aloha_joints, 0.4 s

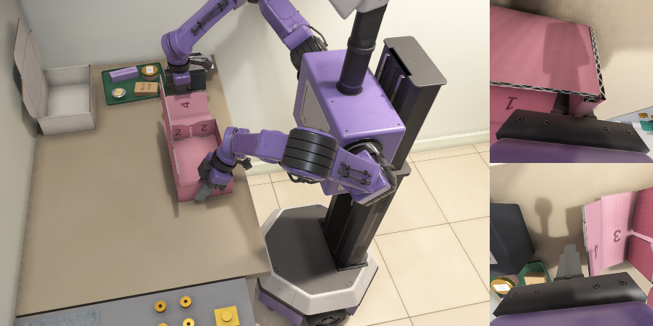R joints 140 58 38 111 -42 -91 62, 467 -300 55, 0 0 -100, -7 100 0, 0. L joints 139 16 45 125 -80 -59 121, 462 72 24, 50 5 -87, -5 100 3, 14. Torso joints 602. Base. Camera 526 818 1047, -16 -62 -77, -98 20 4
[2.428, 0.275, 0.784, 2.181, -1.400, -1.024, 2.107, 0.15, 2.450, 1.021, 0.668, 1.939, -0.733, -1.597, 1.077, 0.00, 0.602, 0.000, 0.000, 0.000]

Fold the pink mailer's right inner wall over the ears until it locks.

[2.428, 0.236, 0.780, 2.169, -1.388, -1.052, 2.124, 0.06, 2.444, 0.995, 0.673, 1.943, -0.728, -1.578, 1.110, 0.00, 0.602, 0.000, 0.000, -0.001]
